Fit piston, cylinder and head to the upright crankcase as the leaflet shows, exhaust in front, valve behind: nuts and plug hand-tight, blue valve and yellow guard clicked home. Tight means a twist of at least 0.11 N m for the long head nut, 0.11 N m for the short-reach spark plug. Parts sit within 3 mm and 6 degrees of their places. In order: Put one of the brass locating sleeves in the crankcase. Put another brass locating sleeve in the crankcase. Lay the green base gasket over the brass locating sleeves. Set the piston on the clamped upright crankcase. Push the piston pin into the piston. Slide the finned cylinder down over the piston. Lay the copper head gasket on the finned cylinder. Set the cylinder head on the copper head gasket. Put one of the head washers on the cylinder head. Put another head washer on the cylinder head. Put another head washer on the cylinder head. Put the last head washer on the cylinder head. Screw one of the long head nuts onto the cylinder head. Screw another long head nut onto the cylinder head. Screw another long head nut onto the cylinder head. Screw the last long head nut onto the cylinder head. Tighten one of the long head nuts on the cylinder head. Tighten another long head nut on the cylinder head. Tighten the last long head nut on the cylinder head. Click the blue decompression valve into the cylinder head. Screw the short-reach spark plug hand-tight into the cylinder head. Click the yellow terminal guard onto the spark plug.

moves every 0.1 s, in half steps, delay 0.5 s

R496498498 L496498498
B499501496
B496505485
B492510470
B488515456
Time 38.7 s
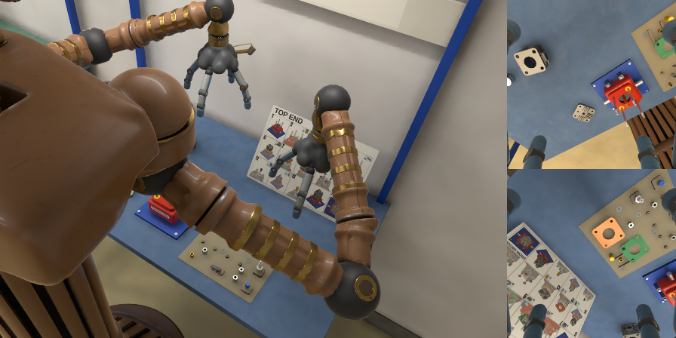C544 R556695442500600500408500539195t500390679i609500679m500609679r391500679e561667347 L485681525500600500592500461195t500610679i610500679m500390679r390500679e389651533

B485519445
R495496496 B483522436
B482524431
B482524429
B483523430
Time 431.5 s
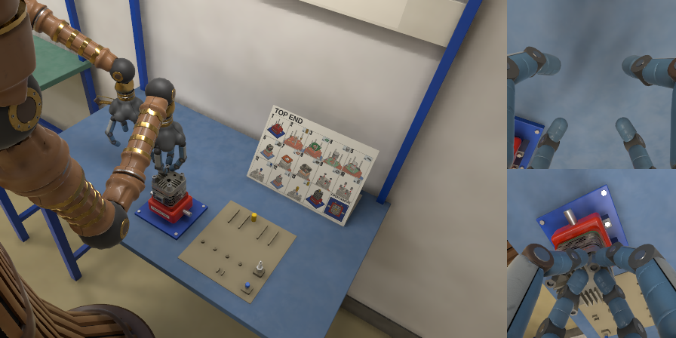C544 R447729487500600499598500481017t500481679i520500679m499518679r481500679e431681387 L406747542500600500437500577101t500560679i561500679m500440679r440500679e318619544

R511496450500450500500
R512500445500444500500
R512502445499442498500
R513502446499444498500
R512502452500448500500
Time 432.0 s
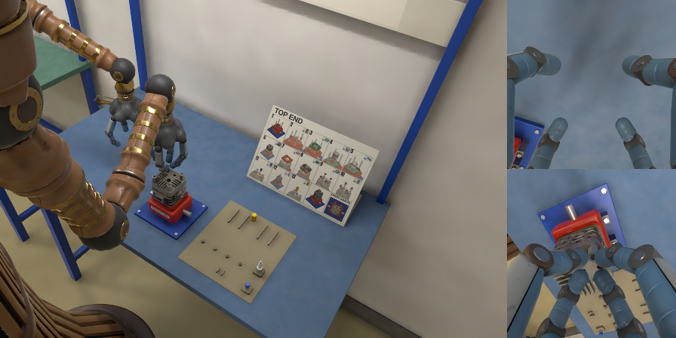C544 R448724485500600501599500488017t500481679i519500679m499518679r481500679e432681385 L406747542500600500437500577101t500560679i561500679m500440679r440500679e318619544

R510508463500460500500
R505514476499476498500
R502518489
R499520496
R499516496500500500500
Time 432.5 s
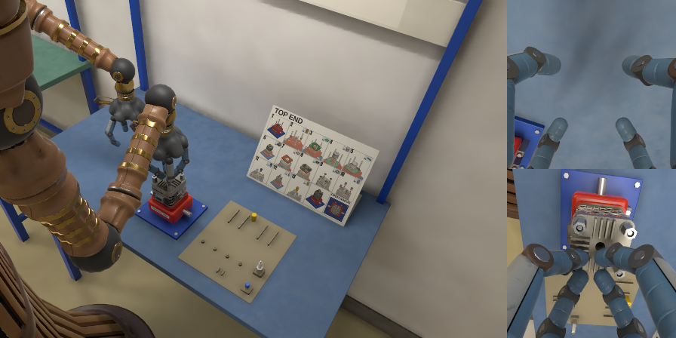C544 R451723472500600501592499539017t500481679i519500679m499518679r481500679e430684373 L406746542500600500437500577101t500560679i561500679m500440679r440500679e318619544

R499510496
R500508497
R500508497
R501508494m501501501
Rt500503500i499500501m501499501r503500500
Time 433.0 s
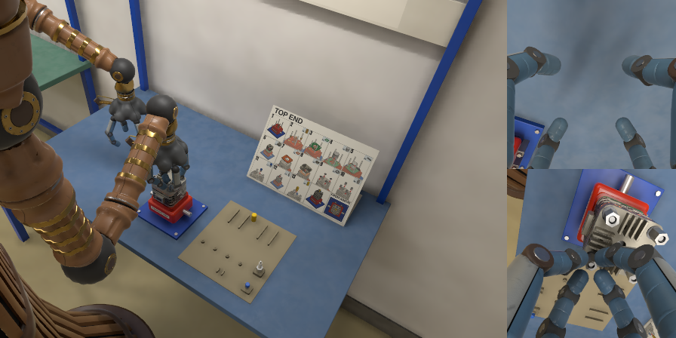C544 R453728467500600501582499557017t500481679i519500679m499518679r481500679e428685368 L406747542500600500437500577101t500560679i561500679m500440679r440500679e318619544

Rt500505500i497500501m501496501r506500500
Rt500505500i496500501
R501510494497500500500t500506500i495500500m500495500r507500499
R501510494t500506500i494500500m500494500r508499499
Rt500507499i494500499m500493499r508499498
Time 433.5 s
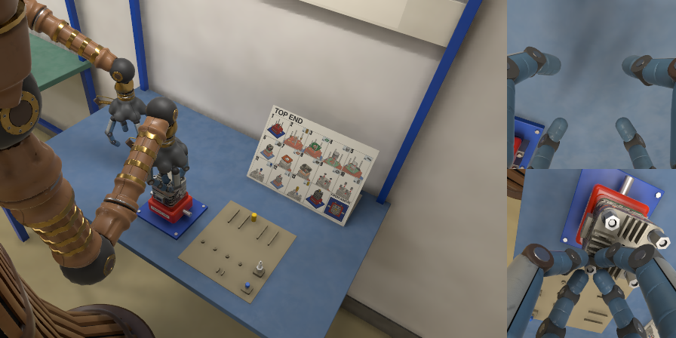C544 R453729467500600502582499557016t500481679i519500678m499517678r481500679e428685367 L405747542500600500437500577101t500560679i561500679m500440679r440500679e319619544

Rt500508498i494500499m500492498r509499498
Rt500505498i496501498m500494497r507499497
Rt500507496i492501496m500490495r510499495
Rt500512493i487501492m501485491r516499491
Rt500510495i489501494m501487493r512499493
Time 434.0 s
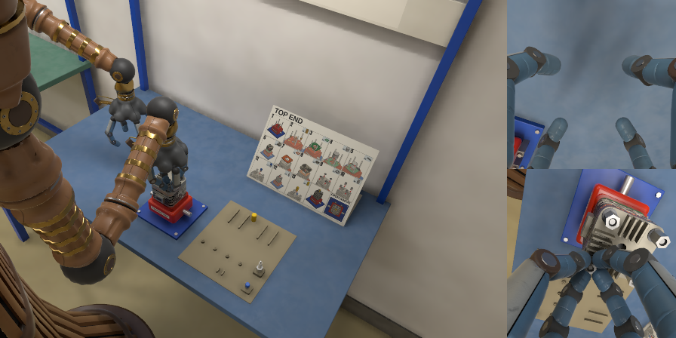C544 R453728467500600501582499557010t500485680i515500679m500515680r484501681e428685368 L406746542500600500437500577101t500560679i561500679m500440679r440500679e319619544

Rr513499493
Ri490501495r511498494
Rr513498494
Rr511498494
Rt500512493i487502493m502485491r515498491
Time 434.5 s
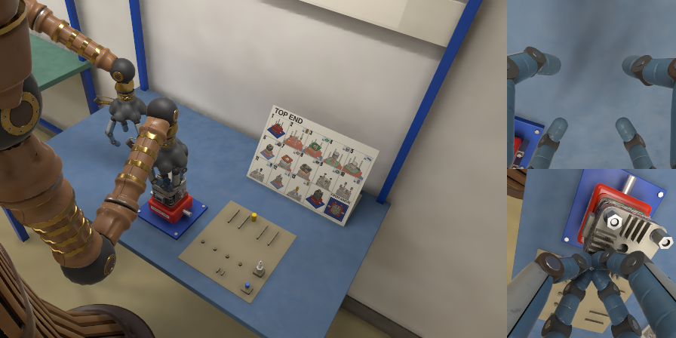C544 R453729466500600501582499557003t500489680i512499679m499511680r489501680e428685368 L406747542500600500437500577101t500560679i561500679m500440679r440500679e319619544

Rt500514492i483502490m502481489r518497489
R500504497500506500500r518497489
R500504497500520500500
R500504497501532502500t500515491i481503489m501478487r520497488
R499506498503536500500t500517490i479504487m501476485r522496486
R499504498500536500500t500518489i478505485m501475483r523495485
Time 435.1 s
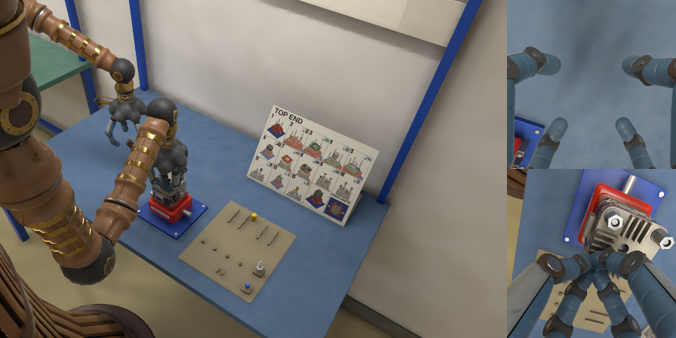C544 R453729466500600501582499557002t500490680i512498679m498512680r490503680e428685368 L406747542500600500437500577101t500560679i561500679m500440679r440500679e319619544

R499504498500532500500
R500504500500528500500m499474483
R499504498500524500500t500516490i481507488m498477486r519492488
R499504498503522500500t500518489i479508487m497475484r520492487
R500504500503518500500i479508487
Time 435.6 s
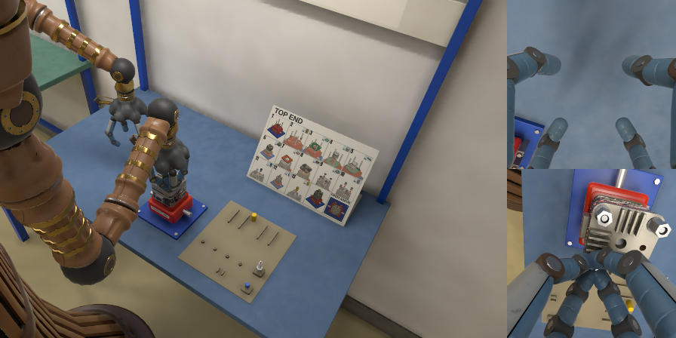C544 R453729466500600501591500542002t500489680i511495679m500511680r491505679e428685367 L406747542500600500437500577101t500560679i561500679m500440679r440500679e319619544

R499502498500512500500i480509488r519490487
hold
R500502500
Rt500516490i483510489m494477486r515489490
Rt500518489i481511488m494476484r518489488
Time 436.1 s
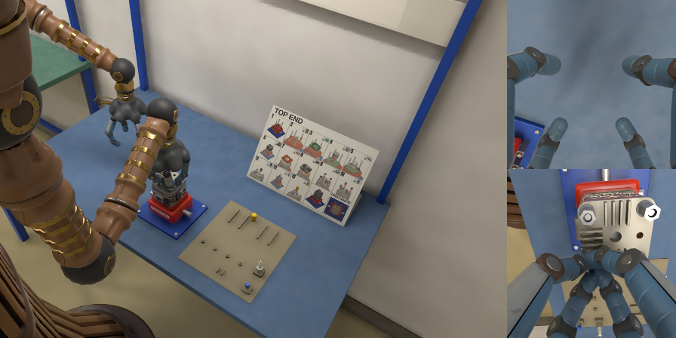C544 R453729466500600500599500516001t500490680i509491677m504510680r495509677e428685368 L406747542500600500437500577101t500560679i561500679m500440679r440500679e319619544

Rr517489489
hold
R500502500500500500500t500511494i488504493m496485491r510496493
Rt500502499i499502499m499498499r501498499
Rt500499499i501501500m499501500r498499500
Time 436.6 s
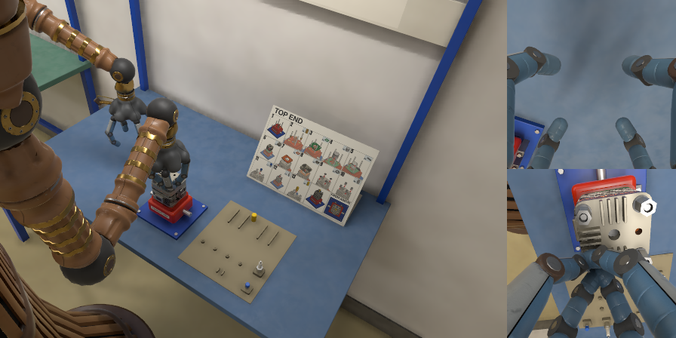C544 R453729466500600501600500508000t500490680i508489677m506510679r496511676e428685367 L406746542500600500437500577101t500560679i561500679m500440679r440500679e319619544

Rt500498499i503502500m499502500r496498501
Rt500497499i504502500m498503499r495498501
Rt500496499i504506500m496504499r493496501
R500508503t500495499i504508500m495505499r492493501
Ri503504501r493492502
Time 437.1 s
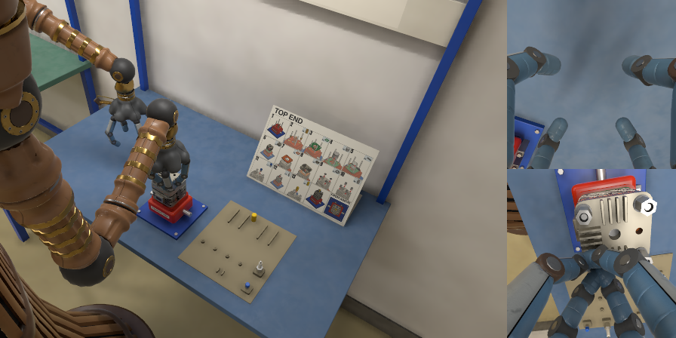C544 R453729466500600501600500508002t500489680i508489677m507511679r497511675e428685367 L406746542500600500437500577101t500560679i561500679m500440679r440500679e319619544

Ri502504502m497502500
Rt500498501i500504501r497496501
Ri500504501
hold
hold
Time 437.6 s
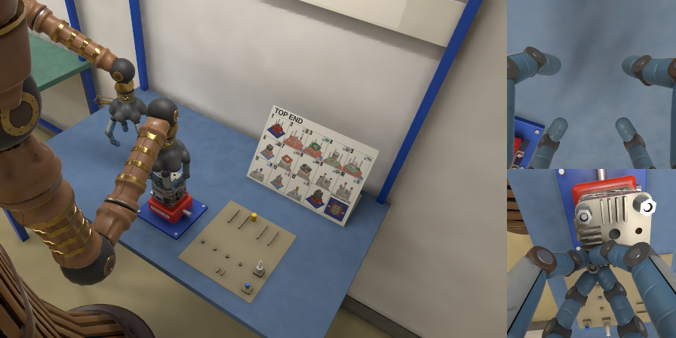C544 R453729466500600501600500508014t500484679i517493677m503517679r486507677e428685368 L406747542500600500437500577101t500560679i561500679m500440679r440500679e319619544

hold
hold
hold
hold
hold
hold
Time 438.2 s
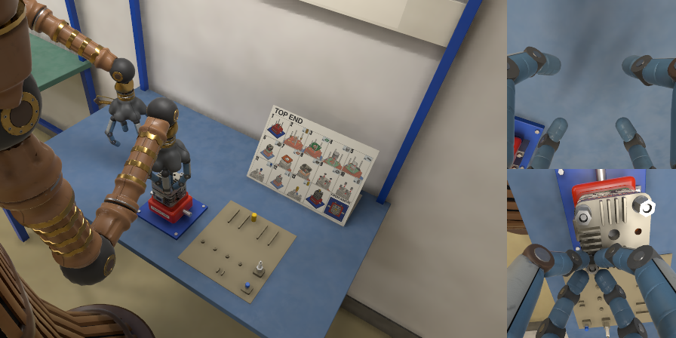C544 R453729466500600501600500509016t500483678i518500679m500519679r481500679e428685368 L406746542500600500437500577101t500560679i561500679m500440679r440500679e318619544

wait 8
R500502500
R500500500500496500500
R499498498500470500500
R499500498500442500500
R499500498500428497500i501500500
R499500498500432497500
R498502497500458500500
R498504497500484500500m505499500
Rm505499500
Rt500503500i499499501m507497500r502500500
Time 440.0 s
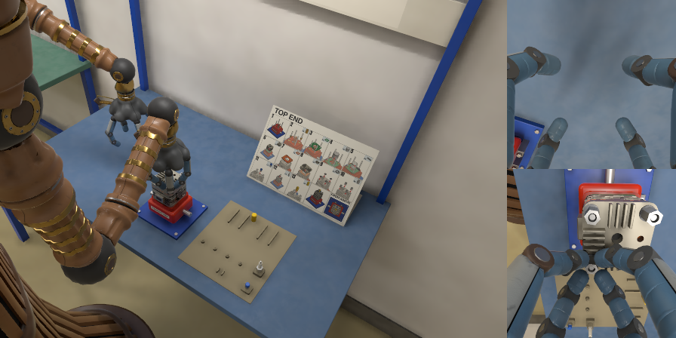C544 R453729466500600501595500531018t500482678i518501679m498519679r481500679e428685368 L406747542500600500437500577101t500560679i561500679m500440679r440500679e318619544

Rt500505500i496499501m507495500r504500500
Rr505500500
Rt500503498i496500498m504496498r504500498
Rt500509495i489500493m501487493r513500493
Rt500514492i482500489m500480488r520499488
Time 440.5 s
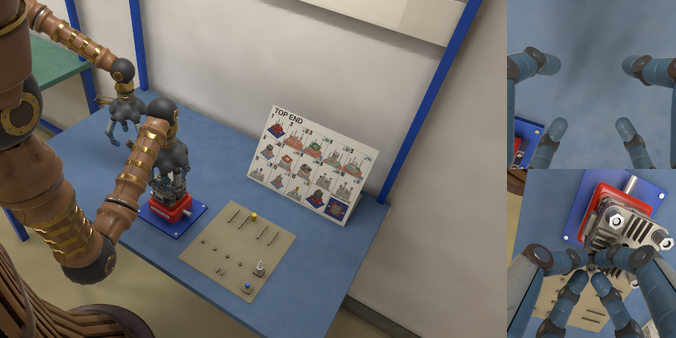C544 R453729466501600501580499560018t500481679i518501678m493519679r481500679e428685368 L406746542500600500437500577101t500560679i561500679m500440679r440500679e318619544

Rt500514493i482500489m500480488r520499489
hold
Ri483501490m501482489
hold
Ri483501490r518498489
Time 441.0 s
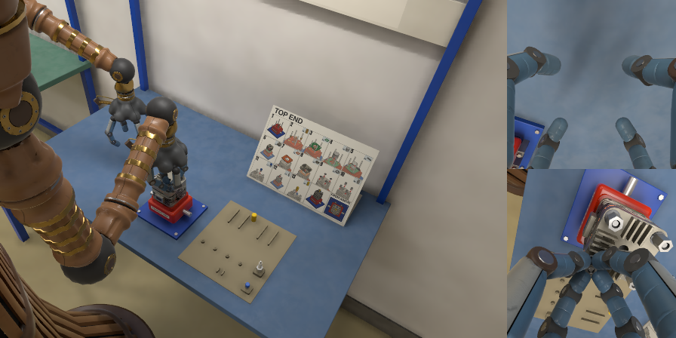C544 R453729467500600500580499560008t500486678i513500677m500514678r485501678e428685368 L405747542500600500437500577101t500560679i561500679m500440679r440500679e318619544

Rt500512493i484502491m502482490r517498490
Rt500512493i485502491m502483490r516498490
R500502497500502500500t500511494i486502492m502484491r515497491
R500502497500516500500t500508495i488501493m501487492r513499493
R499502496501530502500i489501493r512499493
R499502496501536502500i489502494m501488493r512498493
R500502497500536500500i488503493m500486492
R500500497500532500500t500509495i486504492m500485491r513496492
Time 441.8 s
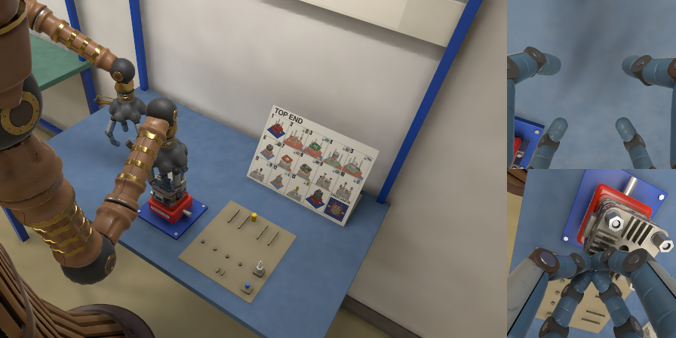C544 R453729467500600500580499560005t500487678i512499677m499512678r487501678e428685368 L406747542500600500437500577101t500560679i561500679m500440679r440500679e318619544

R500502497500530500500t500511494i484505491m499483490r515495491
R500502497500526500500i483507490r516494490
R499502496500524500500m498483490r515494491
R499500496500520500500t500510494i486508491m498485491r514493492
R499500496500516500500i486508492m498485491r513492493
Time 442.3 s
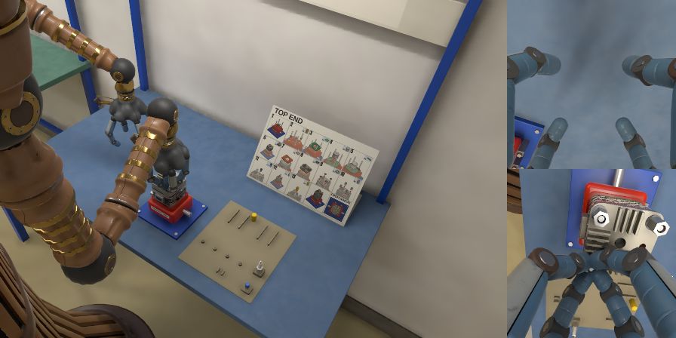C544 R453729466500600500593500535005t500487678i513496677m500512678r488504677e428685368 L406747542500600500437500577101t500560679i561500679m500440679r440500679e319619544

Rt500509495i487509492m498486491r512491493
Ri487510493m497486492
Rt500509495r512490493
Ri487511492m497486492
Rt500509495i488504493m500486492r512496493
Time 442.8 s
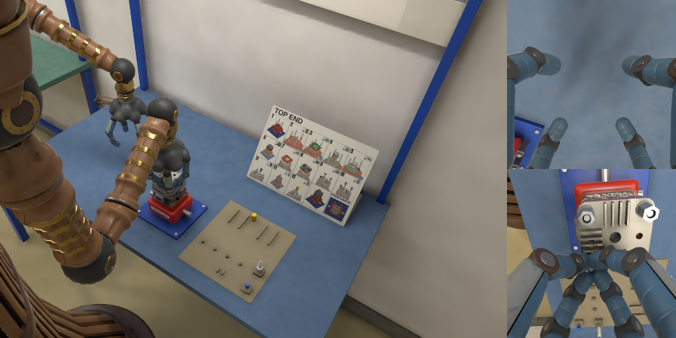C544 R453729466500600500599500515005t500487678i512496677m501512678r488504677e428685368 L406747542500600500437500577101t500560679i561500679m500440679r440500679e318619544

Rt500507496i489502494m501488494r511498494
R500498497i490502494m501489494r510497494
Ri489504494
Rm500488493r511496494
hold
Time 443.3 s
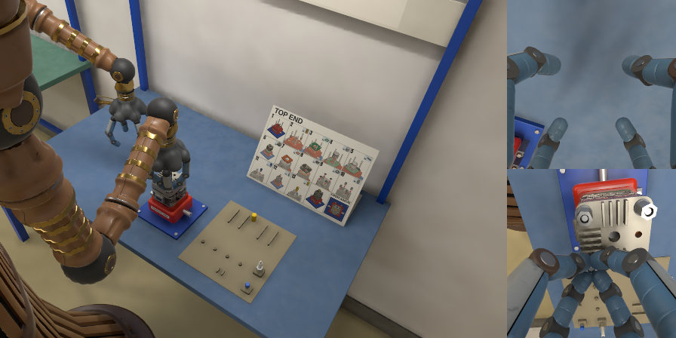C544 R453729466500600500599500512006t500487678i513497678m500513678r487503678e428685368 L406747542500600500437500577101t500560679i561500679m500440679r440500679e318619544

Rt500506496i491504495m500490494r509497495
Rt500503499i496502498m500496498r504499498
Rt500501500i500501500m500499500r500499500
Rt500500499i501501500m500501500r499499500
Rt500498500i502500500m500502500r498500500
Rt500498499i502500499m500502499r498500499
Rt500498500m500502500r498500500
Rt500498500i501502500m500502500r499498500
hold
Ri501503501m500502500r499497501
hold
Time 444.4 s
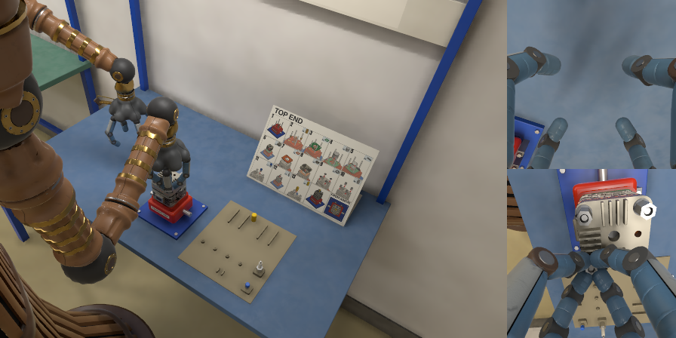C544 R453729467500600500599500512008t500486678i514496678m500514679r486503678e428685368 L406747542500600500437500577101t500560679i561500679m500440679r440500679e318619544

hold
R499500498t500499501
hold
Rt500498501
Rr499500500
hold
Ri500501500
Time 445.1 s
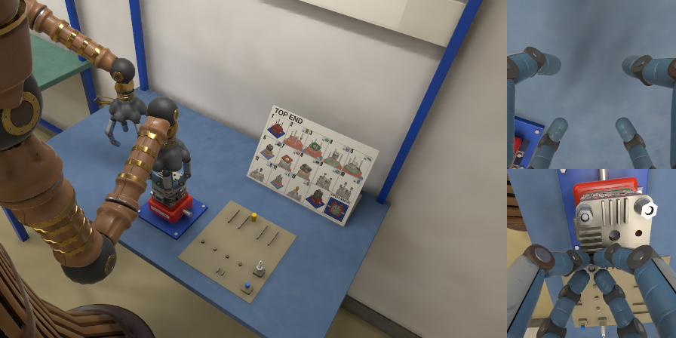C544 R453729466500600500599500512015t500483678i518499678m500518678r482501679e428685368 L406747542500600500437500577101t500560679i561500679m500440679r440500679e318619544

hold
hold
hold
Rr500499500
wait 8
R499504498
Rt500501501i498500500m500498500r502500500
Rt500503501i496500500m500496500r504500500
R499504498t500503501r505500500
Rt500499500i499500500m500499500r501500500
R499504498500504500500t500507496i488500494m500489494r511500494
R499502498500516500500t500514492i479500488m500479488r521500487
R500502497502528499500t500518490i474500484m500474484r526500483
R499500496503532500500i477500485
R499500496501530502500i477501485
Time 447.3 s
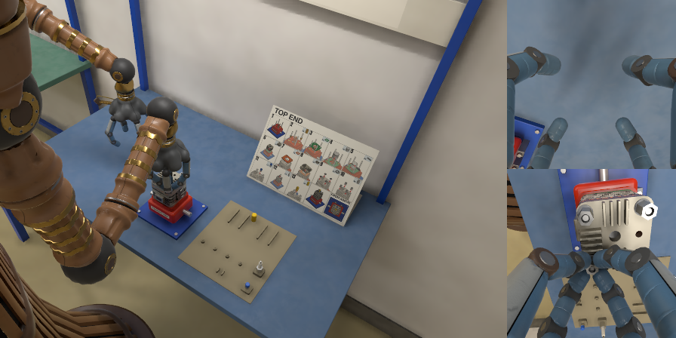C544 R453729466500600500599500512010t500486679i516500679m500516679r484500679e428685368 L406747542500600500437500577101t500560679i561500679m500440679r440500679e319619544

R500500497500528500500m498476484r524500485
R500500497500528500500t500514491m496477485r521501487
R500500497500526500500t500513492i480502487m495480487r518501489
R500500497500524500500t500514491i477502485m494478485r520500487
R502500499500520500500r519499488
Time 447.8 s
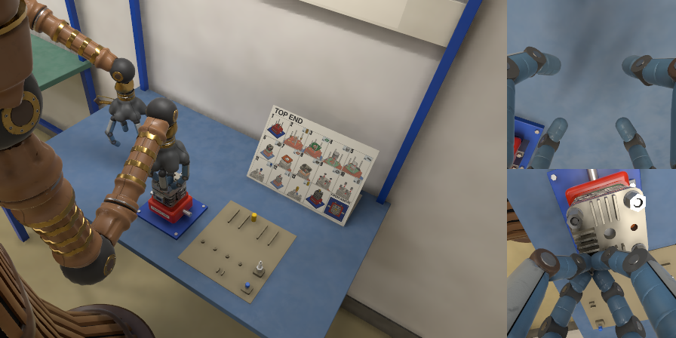C544 R453730466500600501600500495005t500488678i513499678m502513678r487500677e428685368 L406747542500600500437500577101t500560679i561500679m500440679r440500679e318619544

R500500497500514500500t500512492i481502487m493481488r516499490
R500500497500508500500t500514491i479502486m492479486r518499488
Rt501512493i483502489m492483489r515499491
Rt501515491i480502487m492479487r519499488
Rt500515490i479500486m497478485r522500485
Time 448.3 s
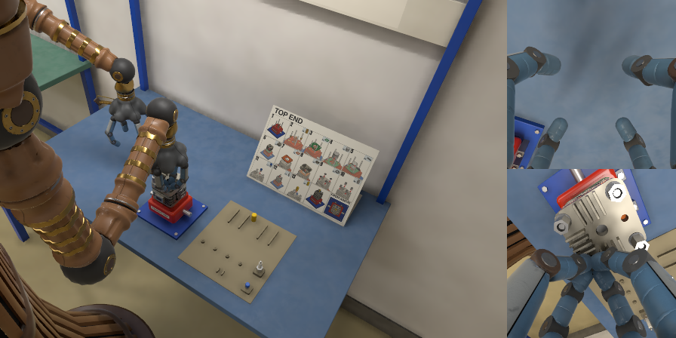C544 R453730466500600500595500469003t500489677i512499677m504512677r489500677e428685368 L406747542500600500437500577101t500560679i561500679m500440679r440500679e318619544

Ri480499487r523501485
Ri481499488m498479486
R499498496
hold
hold
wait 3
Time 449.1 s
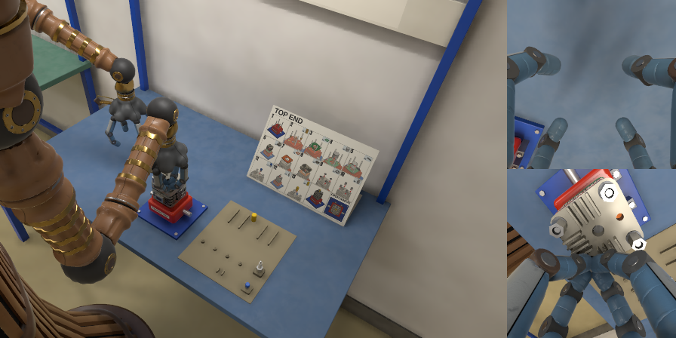C544 R453730467500600500593500464003t500489677i510500676m503511677r488499677e428685368 L406747542500600500437500577101t500560679i561500679m500440679r440500679e318619544

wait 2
Rt500514492i481498488m496480487r523502485
Rt500506497i491499495m497490495r511501494
Rt500499500i501500500m500501500r499500500
R499500496t500498500i503500500m499502500r498500500
Rt500497500i503500500m499503500r498500500
Rt500498500i503500500m499503500r498500500
Rt500498500i501500500m498501500r499500500
Rt500498501i501500501m498501501
Rt500497501i502500501m497501501
Rm498501501
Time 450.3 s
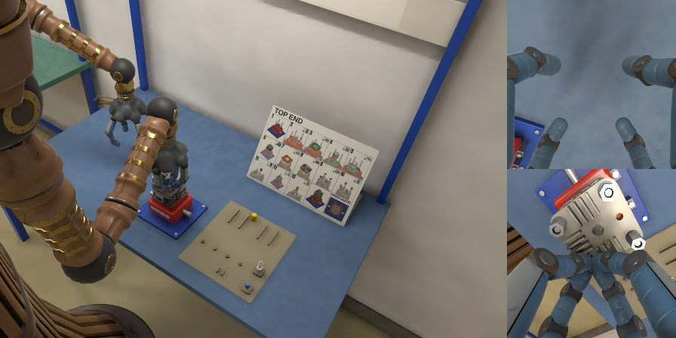C544 R453729467500600500593500464004t500488678i511500677m505511677r486500678e428685368 L406747542500600500437500577101t500560679i561500679m500440679r440500679e318619544

Rr499500500
Ri502500501m499500500
Rt500497502m499500500
hold
hold
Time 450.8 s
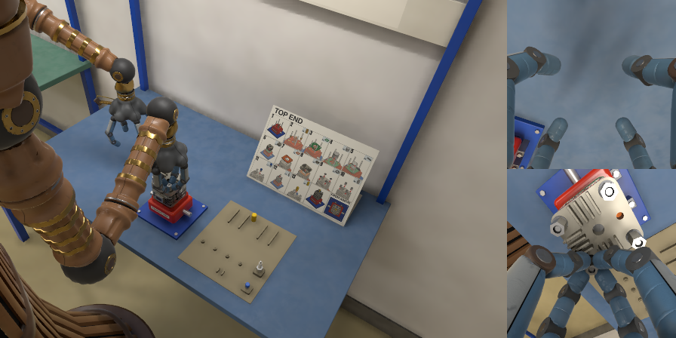C544 R453729467500600500593500464013t500485677i516500678m502517678r483500679e428685368 L406747542500600500437500577101t500560679i561500679m500440679r440500679e319619544

hold
hold
hold
Rm499499500
hold
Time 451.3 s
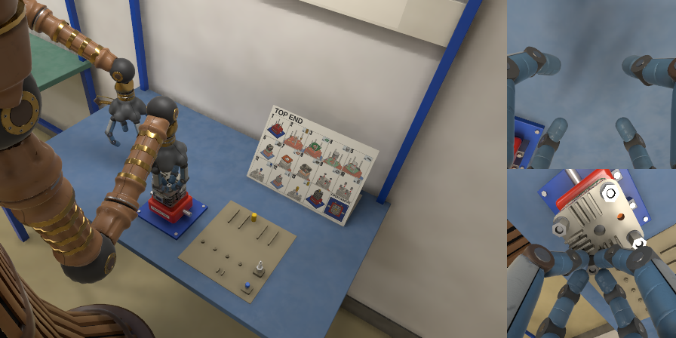C544 R452729467499600500593501464017t500482679i517500679m501519679r482500679e428685368 L406747542500600500437500577101t500560679i561500679m500440679r440500679e319619544

hold
Ri502500501
hold
hold
hold
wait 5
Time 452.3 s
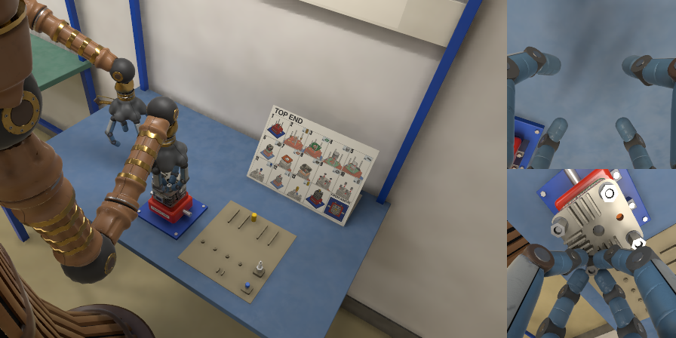C544 R453729467500600501593500464018t500481679i516500678m500519679r482500679e428685368 L406747542500600500437500577101t500560679i561500679m500440679r440500679e319619544

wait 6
R501490494
R501476494500498500500
R504470499500488500500
R509474509502476499500
R513486518499458498500
R516494525499444498500
R520498528500438500500
R521498529500438500500
R520498528500438500500
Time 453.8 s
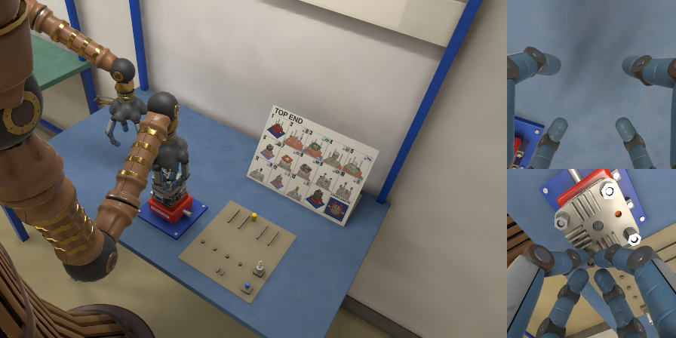C544 R453725467500600501595500470017t500481679i518500679m500518679r482500679e429685369 L406747542500600500437500577101t500560679i561500679m500440679r440500679e318619544

R518498524502442499500
R513506518502456499500
R507512510502474499500
R504518502500488500500
R500518497
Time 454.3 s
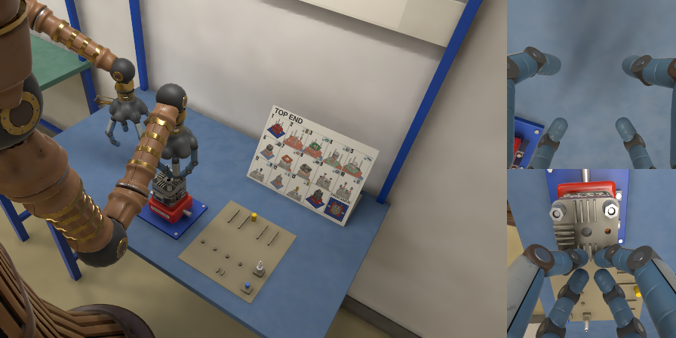C544 R458723475500600500597500524017t500481679i518500679m500518679r482500679e433683377 L406747542500600500437500577101t500560679i561500679m500440679r440500679e318619544

R500514497
R500512497
R499508496
R499508496
hold
